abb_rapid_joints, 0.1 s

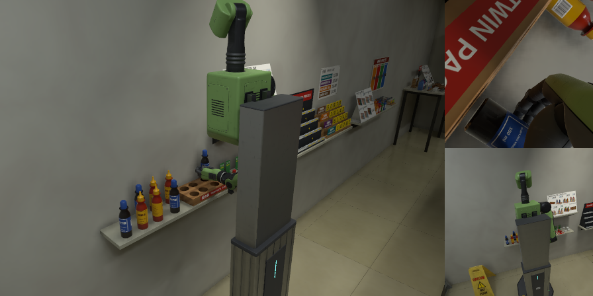R joints -13 11 73 33 -80, 471 -280 111, 83 -56 3, 56 83 0, 41, tips 16 19 124, 24 75 126, 6 75 125, -10 43 56. Torso joints 896. Base. Camera -657 862 844, 62 -70 -36, -75 -67 2
MoveAbsJ [-13.4,11.1,72.6,32.7,-80.1], vmax, fine, tool0;
g_MoveTo 41.1;
Set_thumb [15.5,18.7,124.4];
Set_index [23.8,74.7,125.6];
Set_middle [6.4,74.9,125.4];
Set_ring [-10.0,43.5,56.1];
Set_torso [896.1];
Set_base [0.0,0.0,0.0];

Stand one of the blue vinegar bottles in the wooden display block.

MoveAbsJ [-12.7,10.6,70.5,34.0,-80.5], vmax, fine, tool0;
g_MoveTo 26.2;
Set_thumb [16.0,42.4,118.5];
Set_index [22.6,62.9,123.5];
Set_middle [5.5,63.3,122.3];
Set_base [0.1,0.0,0.0];
